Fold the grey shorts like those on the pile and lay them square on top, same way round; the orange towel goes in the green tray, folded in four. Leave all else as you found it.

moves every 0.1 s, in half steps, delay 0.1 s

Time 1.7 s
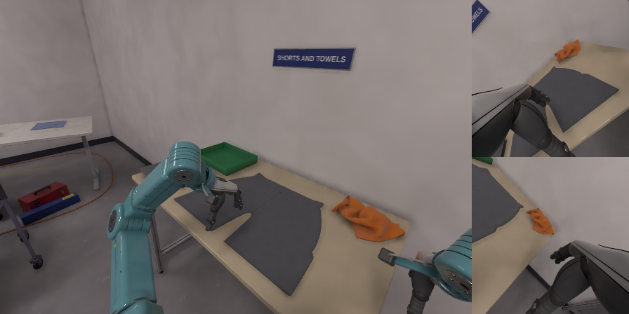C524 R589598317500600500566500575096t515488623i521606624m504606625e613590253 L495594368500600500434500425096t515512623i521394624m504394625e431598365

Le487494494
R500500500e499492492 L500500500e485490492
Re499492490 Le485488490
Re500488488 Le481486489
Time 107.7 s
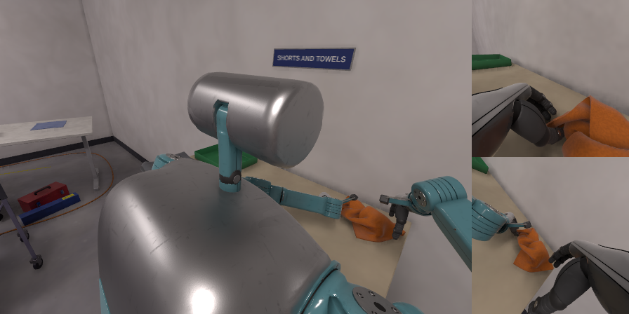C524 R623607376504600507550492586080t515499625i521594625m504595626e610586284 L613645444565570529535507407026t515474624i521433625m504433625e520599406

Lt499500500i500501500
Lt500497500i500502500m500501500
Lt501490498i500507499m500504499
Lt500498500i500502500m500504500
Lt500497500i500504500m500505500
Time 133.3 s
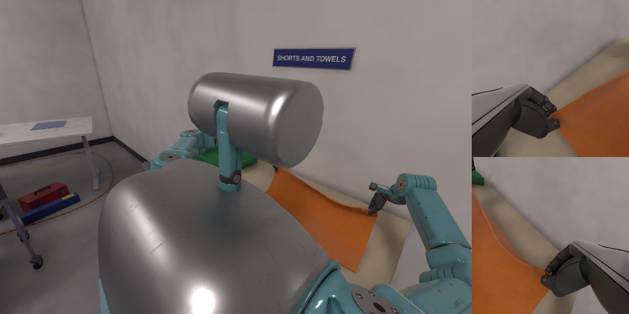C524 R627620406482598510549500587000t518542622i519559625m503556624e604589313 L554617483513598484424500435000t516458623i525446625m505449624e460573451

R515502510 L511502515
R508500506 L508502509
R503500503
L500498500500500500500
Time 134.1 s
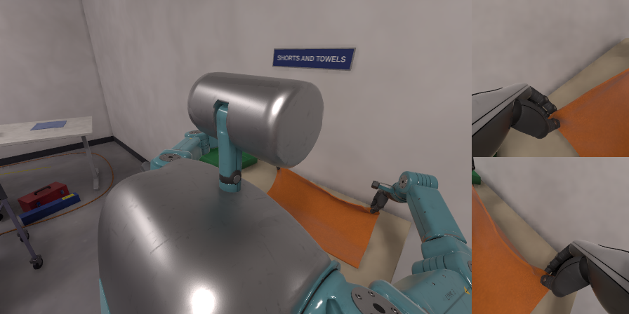C524 R630621409482598510549500587000t518542622i519559625m503556624e602587316 L557617486514598484424500435000t516458623i525446625m505449624e464573450

hold
R495494496 L495494496
R491488489 L489486491
R486484486 L486480486
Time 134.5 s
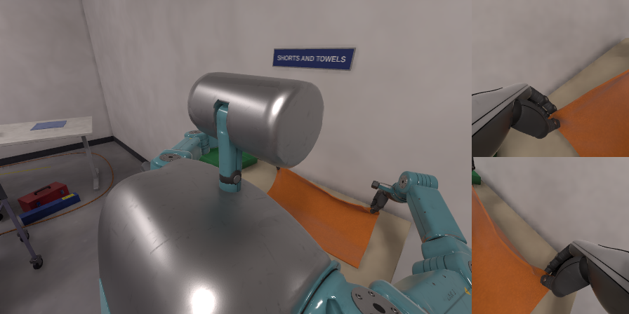C524 R630620409482598510549500587000t518542622i519559625m503556624e603587316 L556617486514598484424500435000t516458623i525446625m505449624e464573451

R484482484 L483480486
R483480483 L483478483
R481478482 L480474483499500502500
R480476480 L478470479
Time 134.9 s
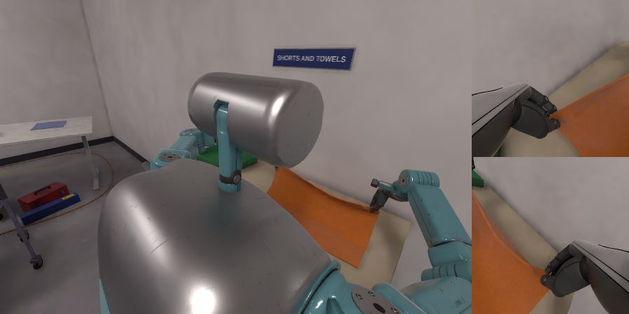C524 R627616405482598510549500587000t518542622i519559625m503556624e604588312 L553613482514598485424501435000t516458623i525446625m505449624e459572451

R478474479 L478470479e472482500
R476474479 L477470478
R475474477e509490476 L474468478
R475472477 L475466477
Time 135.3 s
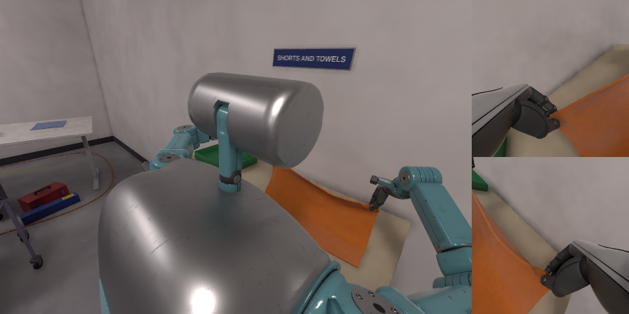C524 R622611401483598510549500587000t518542622i519559625m503556624e606588307 L548606478514598485424500435000t516458623i525446625m505449624e453568451

R475472477 L475466477
R475472477 L475468477499502502500
R474472478 L477466478
R477474478 L477466478
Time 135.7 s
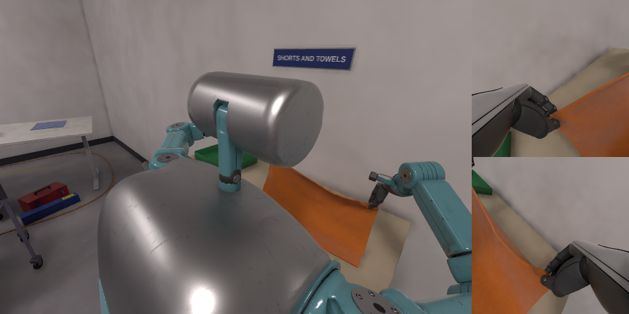C524 R617605396482598510549500587000t518542622i519559625m503556624e608586302 L543599473513598484424500435000t516458623i525446625m505449624e448566450

R477476478 L477470478
R477476481 L480472480
R480478480 L481474482
R481480482 L483476483
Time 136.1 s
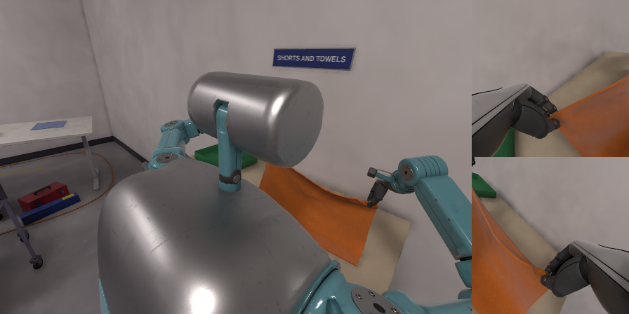C524 R611600391482598510549500587000t518542622i519559625m503556624e609584299 L538592468513598484424500435000t516458623i525446625m505449624e443564449

R482482485 L483476483
R485484487 L485480487
R489486488 L488484490
L494490495
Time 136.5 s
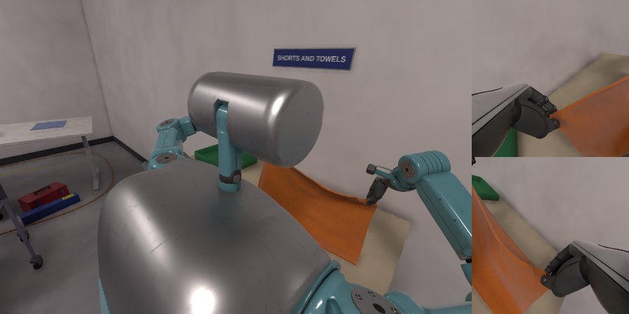C524 R608596387482598510549500587000t518542622i519559625m503556624e610583297 L534587464513598484424500435000t516458623i525446625m505449624e440563449

R498498499
L500500500
hold
hold
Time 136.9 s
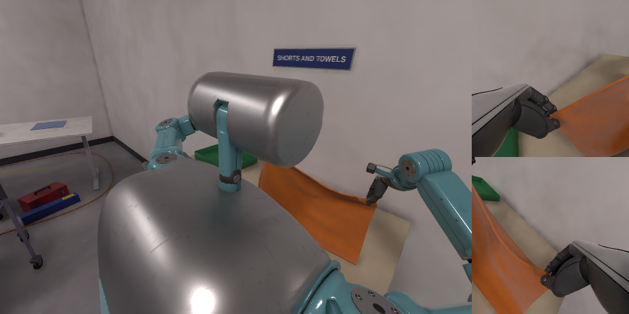C524 R607595387482598510549500587000t518542622i519559625m503556624e610583297 L534586464513598484424499435000t516458623i525446625m505449624e440562448

hold
hold
R500498500
R500494500 L500494500
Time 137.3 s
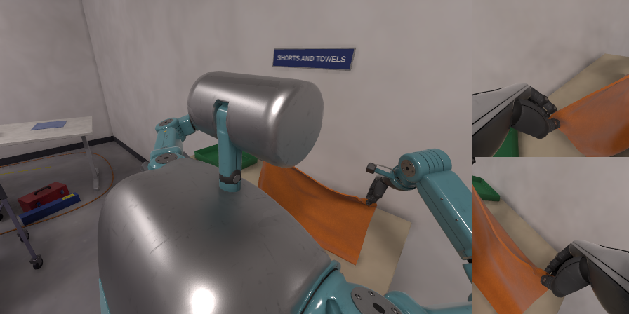C524 R607595387482598510549500587000t518542622i519559625m503556624e610583297 L534586464513598484424499435000t516458623i525446625m505449624e440562448

R502488501 L502486501
R502482501 L503480500
R502480501500498500500 L503476500
R502480501 L502474501
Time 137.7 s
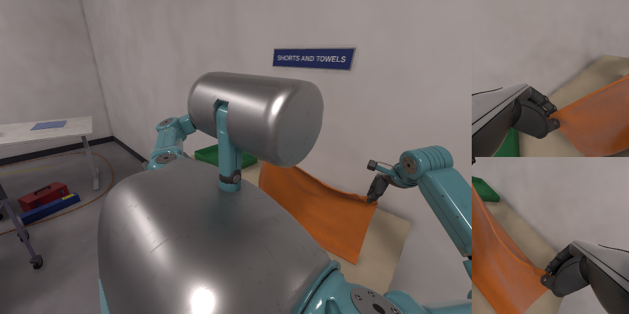C524 R607592387482598510549500587000t518542622i519559625m503556624e610582298 L534584464513598484424499435000t516458623i525446625m505449624e441562449

R502480501 L502476501
R502482501 L502480501501498498500
R502486501 L502484501
R502492501 L500490500
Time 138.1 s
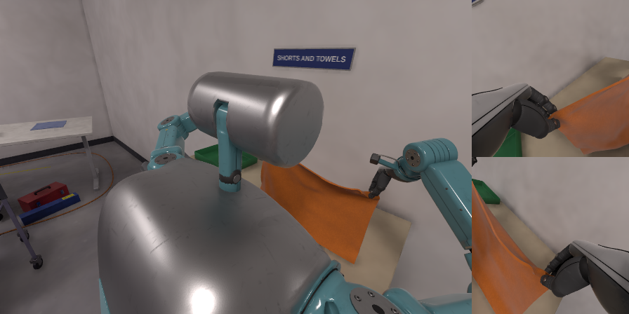C524 R607588387482598510549500587000t518542622i519559625m503556624e610579299 L534579464513598484424500435000t516458623i525446625m505449624e442560449

R500496500502500501500 L500496500
hold
R500500500
hold
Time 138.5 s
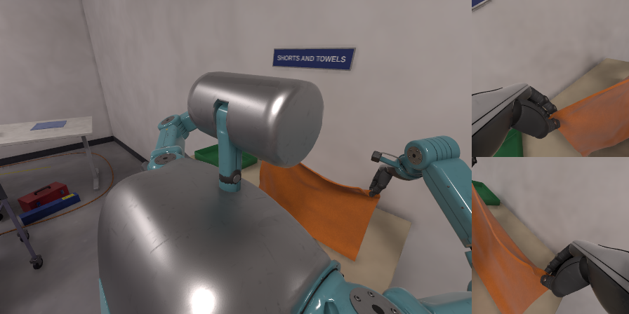C524 R607587387481598511549500587000t518542622i519559625m503556624e610579299 L535578464514598484424500435000t516458623i525446625m505449624e443560449

hold
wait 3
R505492504 L505496507
R511484509 L511494512
R515476513501500498500 L517492517501502498500
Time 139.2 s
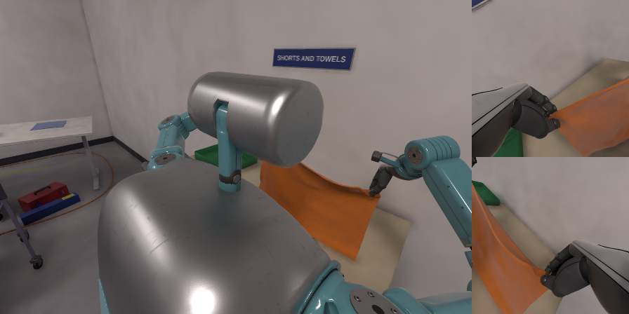C524 R608586388481598511549500587000t518542622i519559625m503556624e610578300 L535577464514598484424500434000t516458623i525446625m505449624e443560449

R518474515503500497500 L520490520503500497500
R520472520 L523488522503500497500
R525472523503502497500 L526488525504500495500e521492502
R529476524505502497500 L529492527504500495500e520490501
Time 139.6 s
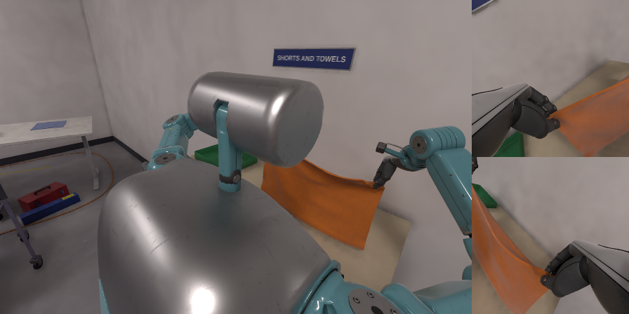C524 R611581391482598512548498587000t518542622i519559625m503556624e610575304 L539575469515598486424502435000t516458623i525446625m505449624e448559450

R529484527 L531496529504500495500
R531490529504500498500 L531498529
R532498530504500495500 L530500530503500497500
R532500530504500495500 L530500530504500495500
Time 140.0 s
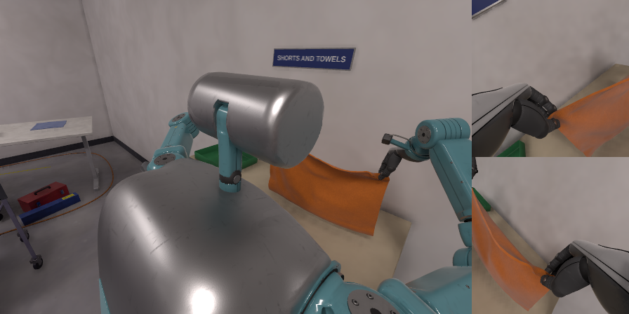C524 R618577397484598515549495587000t518542622i519559625m503556624e608571309 L546574475518598488424505435000t516458623i525446625m505449624e453558450

R531500529505500497500 L529500527
R528500526 L525500523503500497500
R525500523504500498500 L523500522503500497500
R522500521 L519500518503500497500
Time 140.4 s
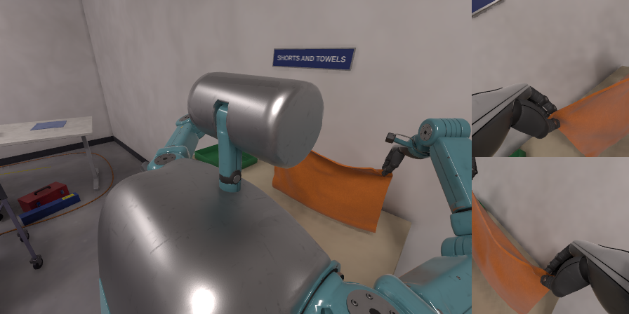C524 R625577404486597517549492587000t518543622i519559625m503556624e607570314 L552574481520597489424508435000t516458623i525446625m505449624e460558450

R518500515 L515500513
R511500509501502498500 L508500506
hold
hold
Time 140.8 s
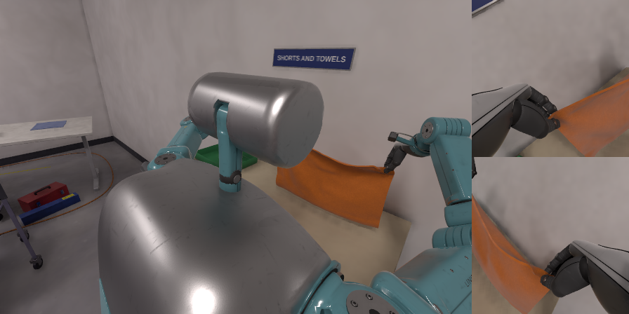C524 R628577407486597519549490587000t518543622i519559625m503556624e605568317 L555574484521597490424510436000t516458623i525446625m505449624e463558450

hold
R494508492 L492508494
R484514484 L485516487
R480516480501498498500e512518471 L481518482
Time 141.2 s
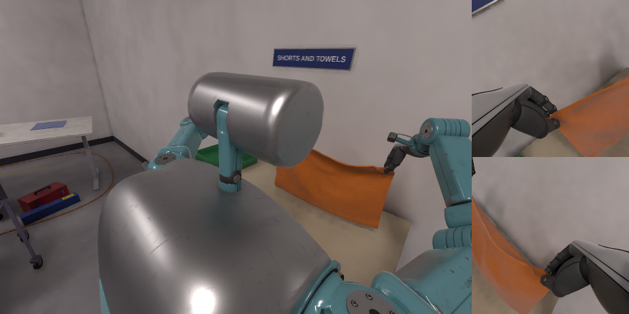C524 R628578407487597519549490586000t518543622i519559625m503556624e606569316 L555575483521597491424510436000t516458623i525446625m505449624e462558450

R480516480 L481516482
R480516480 L480516480500498500500
R480516480 L477514481
R478514479 L477514478
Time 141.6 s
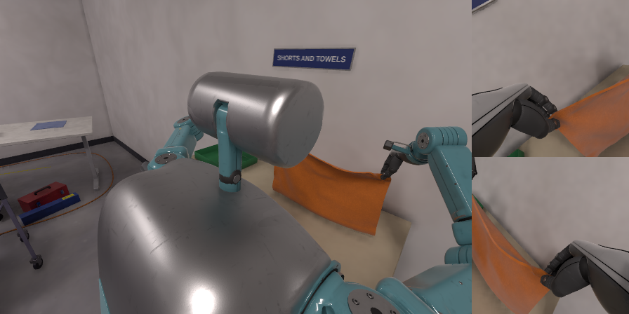C524 R624582402487597519548489587000t518543622i519559625m503556624e608573310 L551579479521597491425511435000t516458623i525446625m505449624e456560451

R475514477 L477514478
R475514477 L475514477
R475516477 L475514477
R475516477499500502500 L475516477
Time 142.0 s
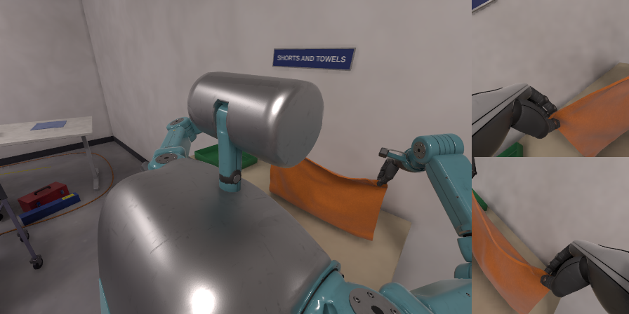C524 R619585398488597519549489587000t518543622i519559625m503556624e609577304 L545582474522597491425511435000t516458623i525446625m505449624e449562450

R475518477 L475518477
R475518477499500502500 L474518478499502502500
R474518475 L472518477
R475518477499500502500 L475518477499500502500
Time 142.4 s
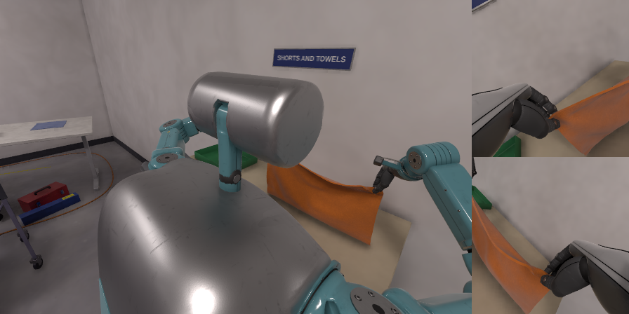C524 R613589392487597519549490587000t518543622i519559625m503556624e610581299 L540585469521597491425510435000t516458623i525446625m505449624e442564449

R477520478 L477520478497500503500
R477522478497500500500 L477522478
R478526479496500502500 L477526478
R478526479 L478526479499500502500
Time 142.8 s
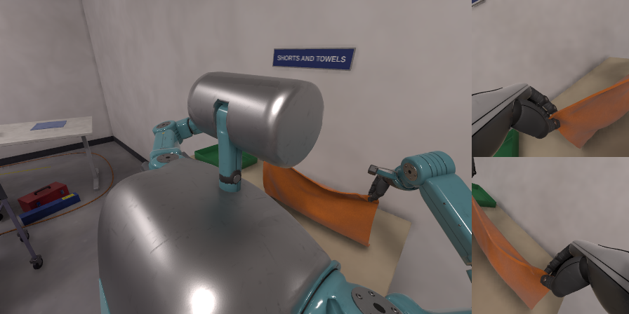C524 R608593387487597518549491587000t518543622i519559625m503556624e610584294 L535590464520597490424509435000t516458623i525446625m505449624e436565447

R478528479 L480528480497500503500
R480528480499500502500e501508477 L480528480
R479530482496500502500 L479528482499500502500e476498491
R480528480 L479528482497500500500
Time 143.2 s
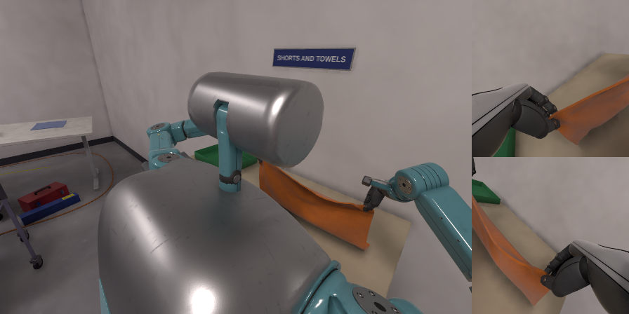C524 R603599383486598517549492587000t518543622i519559625m503556624e610587290 L530596460519598489424507435000t516458623i525446625m505449624e431566446

R480528480499498502500 L480528480496500502500
R481528482497500503500 L480528480497500503500
R481528482496500502500 L481528482
R480526483 L480526483499500502500
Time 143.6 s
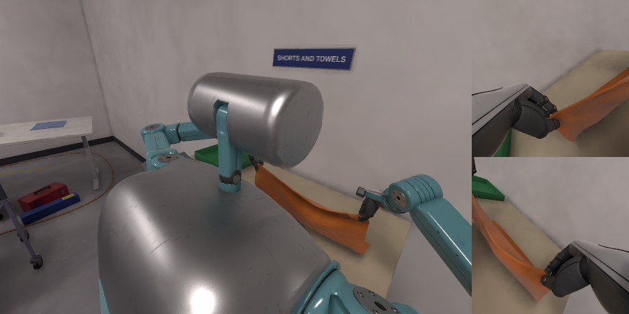C524 R599605379484598515549494587000t518542622i519559625m503556624e609590285 L526602455518598488424505435000t516458623i525446625m505449624e426567443

R481526482499500502500 L481526482497500503500
R481526482497500503500 L480526483497500503500
R481526482 L483526483
R482524485497500500500 L483524483499500502500
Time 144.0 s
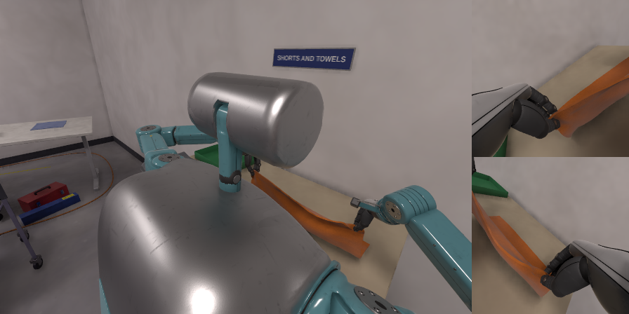C524 R595611375483598513549497587000t518542622i519559625m503556624e608593281 L522608452516598487424503435000t516458623i525446625m505449624e422567441

R483524483497500500500 L483524483497500503500
R484522484 L482522485
R483524486497500503500 L483522486499500502500
R483522486 L484522484499502502500
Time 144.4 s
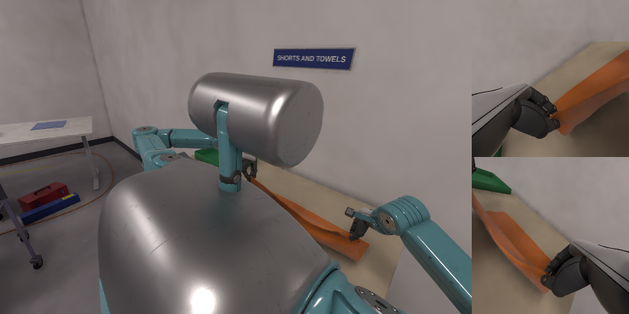C524 R591616371483598512549498587000t518542622i519559625m503556624e607595278 L518613448515598485424502434000t516458623i525446625m505449624e418568439

R486520486497500500500 L485522487
R492512491 L491512492499500502500
hold
hold
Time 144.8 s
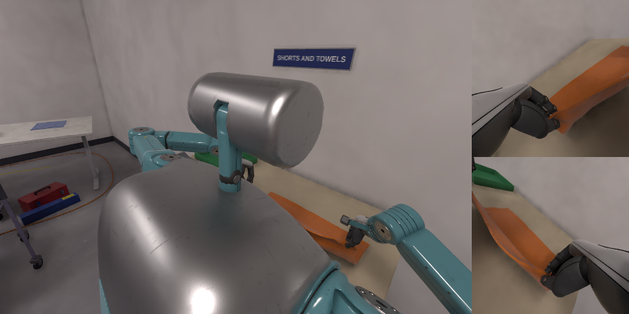C524 R588620368482598510549500587000t518542622i519559625m503556624e606597276 L515617445514598485424500435000t516458623i525446625m505449624e416568438

hold
L500500500
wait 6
R506500505499500502500 L506500505499500502500
R511500512497500500500 L512500510497500503500
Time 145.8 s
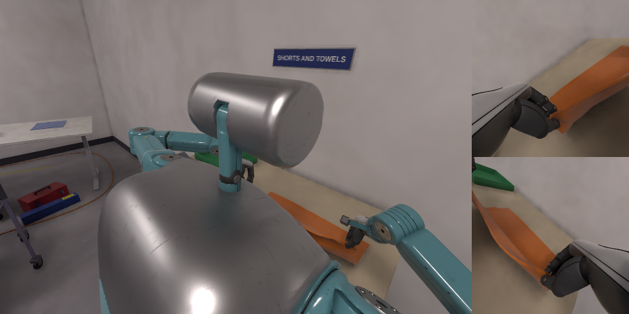C524 R588620368482598510549500587000t518542622i519559625m503556624e606597276 L515617445514598484424500435000t516458623i525446625m505449624e416568438

R514502514496502502500 L517500514499500504500
R515502513494502500500 L518502515499500504500
R517500514494502500500 L520502514498500506500
R519500518493502502500 L520504517498500506500
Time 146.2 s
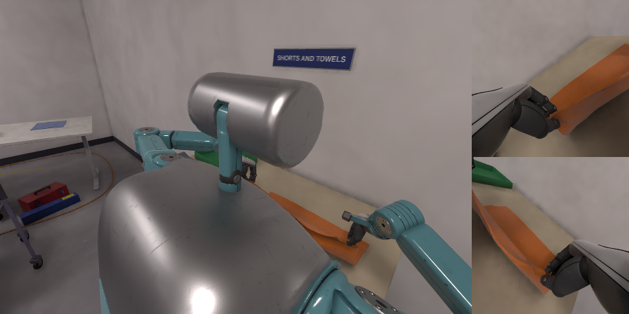C524 R591620371481598507550503587000t518542622i519559625m503556624e607596279 L518617448511598483424497435000t516458623i525446625m505449624e421568441

R520502520493502502500 L523504519499500507500
R520504520493502502500 L523504519498500509500
R523504519493502502500 L524506521496500507500
R524504521493502502500 L524508521496500507500
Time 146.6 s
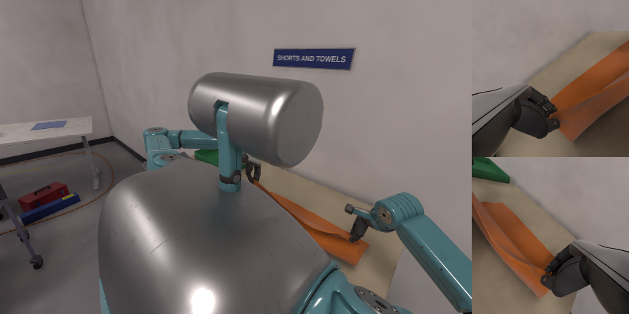C524 R595621375480598503551508586000t518542622i519559625m503556624e607596285 L522618452505598481425492435000t516458623i525446625m505449624e428570444

R524506521492502504500 L526510522495500506500
R524508521492500504500 L526512522495500506500
R526512522492500504500 L526516522494500508500e542500512
R526516522491500505500t501522490 L528518523494500508500
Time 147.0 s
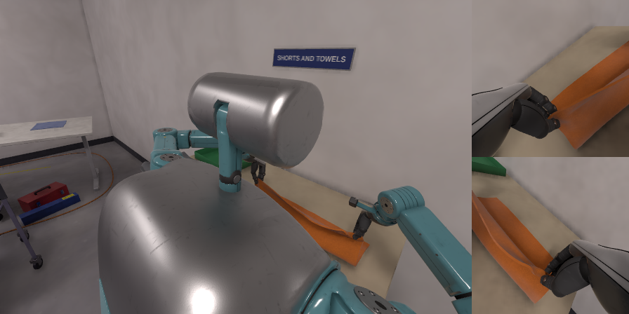C524 R600622379477597497551515585000t518542622i519559625m503556624e607595291 L528620456500597477425485436000t516458623i525446625m505448624e436571447

R526516522492500506500 L528518523494500508500
R526518522493500505500i501480492 L526522522494500508500
R526520522492500504500m501492497 L526522525495500509500
R525520523491500505500 L525520523495500509500
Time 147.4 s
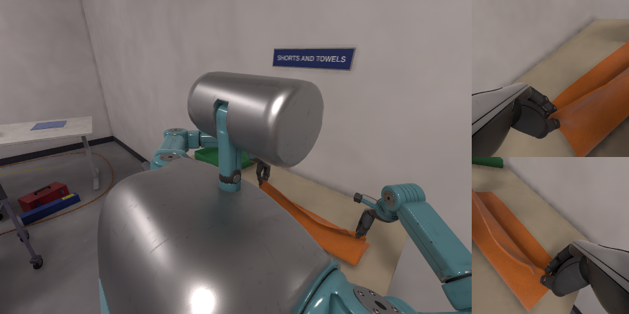C524 R606626384473596491550522583000t518542622i520559625m503556624e606594297 L533624461494596472426477437000t516458623i525446625m505448624e445572450

R525520523491500505500 L526520522494500508500
R524520521491500505500t499523489m501491496 L524522521494500508500i495518492
R523520519491500505500t499524489 L524524521494500508500
R521522518491500505500 L523524519494498508500
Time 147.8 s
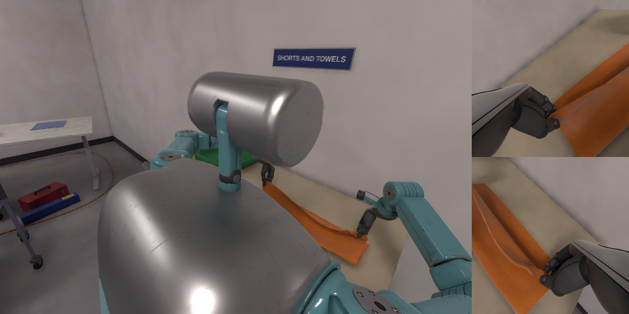C524 R611630388469594483549531582000t520542623i522558625m504555625e605592306 L539629466488594467428469438000t516458623i524446625m505449624e455574451

R519522518491500505500i498480492 L521524518494498508500t504474488i499519491m500508496
R519520518491502505500 L520522517494500508500
R518520515492502504500 L519522518494500508500
R517522514492500504500t499525488i495480491m500491495 L518522515494500508500i499520491
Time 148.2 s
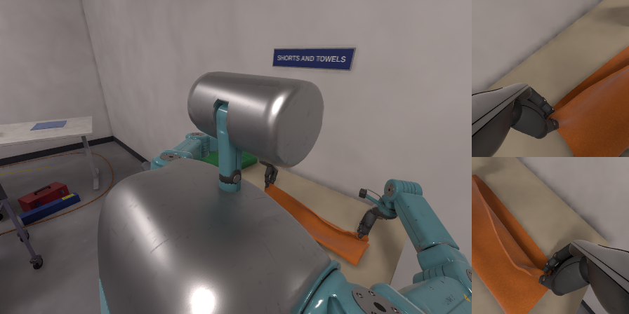C524 R615635392465591476548539579000t520541623i524557626m504555625e602590315 L543634470483591462430461440000t513458623i520446625m504449624e466576450

R512520513493500505500m500490495 L515522513496500507500
R511520512493500505500 L514520512496500507500t505474487
R511518509493500502500t501525488 L511520512495500506500i496519491
R511516509493500502500 L511520509496500505500
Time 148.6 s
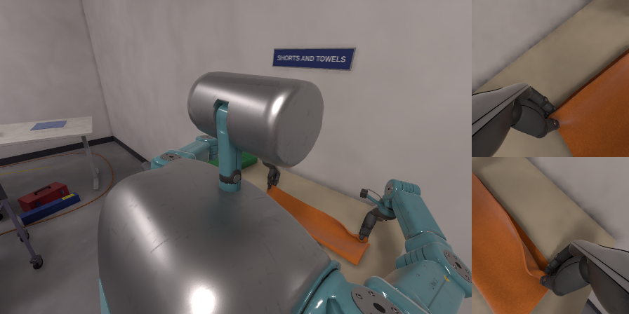C524 R618639395461588471546545576000t518541623i519557626m504555625e598588323 L546638473478588458433455442000t514458623i524447625m504448625e475578448

R509516508495500503500 L509518508498500506500
R508514506496500502500 L506514508t505474487
L505508504499500502500
hold
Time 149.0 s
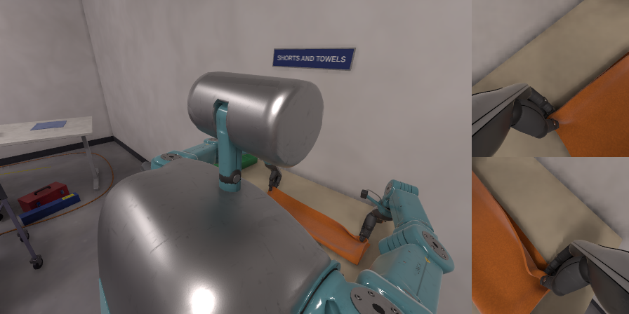C524 R619642396459585468545550574000t517541623i519557625m503554625e593585331 L548642474475586455434451443000t514458623i522447625m504448625e482580446

hold
hold
hold
hold
L499500502
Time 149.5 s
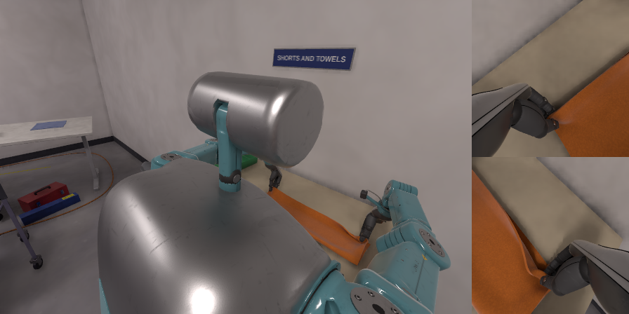C524 R620642396459585467545550574000t517541623i519557625m503554625e593584332 L548643474474586455434451443000t514458623i522447625m504448625e483580446

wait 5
R502500501503500497500t501523489i501481492m501492496 L502498501501500498500t505476489i498517492m501508496
R502500501505502494500t499512496i502489496m501497499 L502498501504502495500t503487495i498509496m500503498
R501500498508504494500t498498500i502499499m501503500 L502498501507502495500t503503500i500498499m500494500
R500498497508504494500t497494501i501501500m500504500 L502500501507500495500t504505501i503498500m500496500
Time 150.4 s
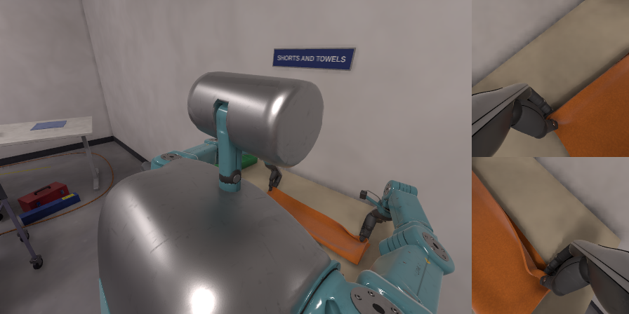C524 R620643397461587469547547575000t518541623i520558626m504555625e594586329 L549642475476587456433452443000t511458623i518446625m504448625e482580446

R500498500508502494500t496489501i500506500m500508500 L502498501507500495500t504512501i502492499m500490500
R500500500508502494500t497492501i500503500m500504500 L502498501507502495500t503508501i501495500m500496500e484492507
R500498500508502494500t498490500i500507499m500507500 L502498501508502494500t501510500i501491500m500492500
R500500500508504494500t500498500i500502500m500501500 L502498501506500492500t500503500i500497500m500498500
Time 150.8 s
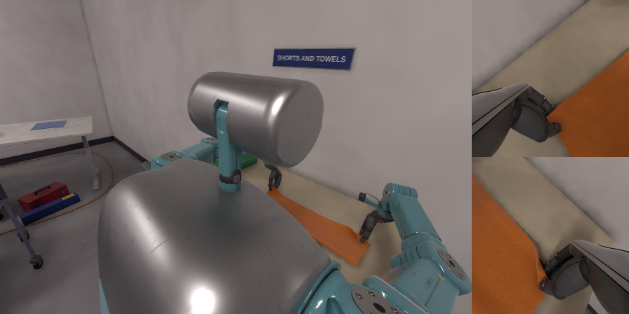C524 R620642397465590475550540576015t515532624i521562626m504562625e598590323 L549642475478590461431458441012t516467624i521440625m504439625e479579447

R498498499509504492500t500494500i500506500m500506500e513504472 L502498501505500494500t499507500i500493500m500493500
R498498499508502491500t501499500i500503500m500503500 L502498501507502495500t499502500i500497500m500497500
R500500497506504492500t501494500i500506500m500507500 L503498503511502493500t499507500i500492500m500492500
R498502499506506492500t500499500i500502500m500502500 L500496503511500493500t500502500i500498500m500497500
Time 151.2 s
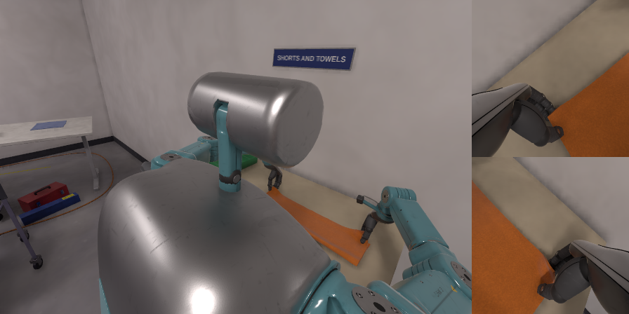C524 R620642397471594482554532578025t515527624i521567625m504567625e601591317 L550642476482592466429464439025t515473624i522433625m504434625e475578448

R498500499508506491500t500494500i500506500m500506500 L499490504511500493500t500507500i500493500m500493500
R498500499508506491500t500498500i500502500m500502500 L498486506512502492500t500503500i500498500m500498500
R497500497506506490500t500493500i500506500m500506500 L498484506512502492500t500508500i500493500m500493500
R497500497506506490500t500498500i500502500m500502500 L496482507512502492500t500503500i500498500m500498500
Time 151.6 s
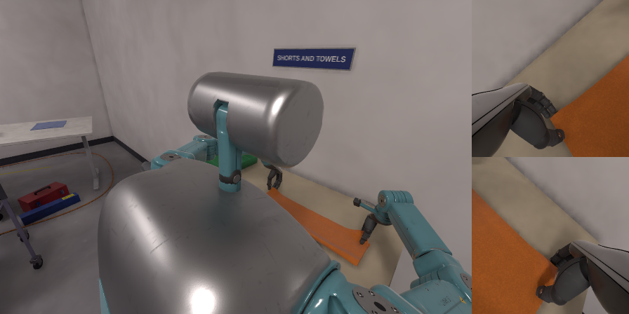C524 R620642397476596488560524577034t515523624i521572625m504572625e602594312 L550640477487596475427474437036t515478624i522427625m504427625e470578449

R498500499508506491500t500493500i500506500m500506500 L494480508512500492500t500507500i500493500m500493500
R498500499508506491500t500498500i500502500m500502500 L493480505512500492500t500502500i500498500m500498500
R498500499506506490500t500494500i500506500m500506500 L491480505511504493500t500507500i500493500m500493500
R498500499506506490500t500498500i500502500m500501500 L488478505508506496500t500502500i499498500m500498500
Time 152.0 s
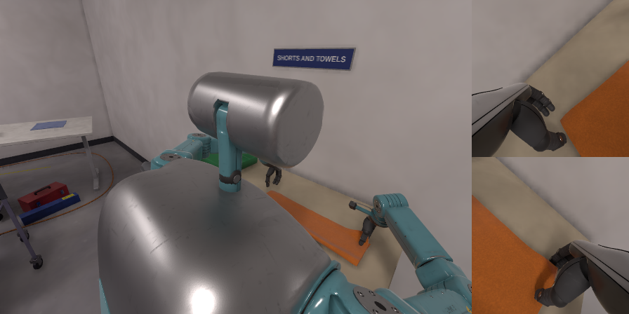C524 R620642396483598495565515575044t515517624i521577625m504577625e603596308 L549636479493598484425484435047t515484624i522422625m504422625e465576450

R498500499506506490500t500494500i500505500m500505500 L483478504505506497500t500506500i499494500m500494500
R498502499505506491500 L477478502505506497500t500502500i500499500m500499500
R498502499505506491500 L472476500507506495500t500505500i500495500m500495500
R497500500503506490500 L469474500505506497500t501502500i500499500m500498500
